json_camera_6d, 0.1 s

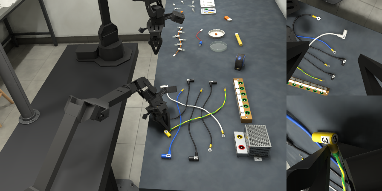R 97 126 1082, 52 84 13, -30 4 95, 10. L 54 -192 1120, 10 80 60, 4 -60 80, 66. Camera 817, -10 -76 -64
{"right": {"position": [0.097, 0.126, 1.082], "rotation": [-0.799, 0.535, -0.276, -0.302, 0.041, 0.952], "gripper": 0.010}, "left": {"position": [0.054, -0.192, 1.120], "rotation": [-0.994, 0.061, 0.091, 0.036, -0.603, 0.797], "gripper": 0.066}}

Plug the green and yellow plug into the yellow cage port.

{"right": {"position": [0.097, 0.126, 1.082], "rotation": [-0.802, 0.540, -0.256, -0.287, 0.027, 0.957], "gripper": 0.000}, "left": {"position": [0.054, -0.192, 1.120], "rotation": [-0.994, 0.061, 0.091, 0.036, -0.603, 0.797], "gripper": 0.066}}
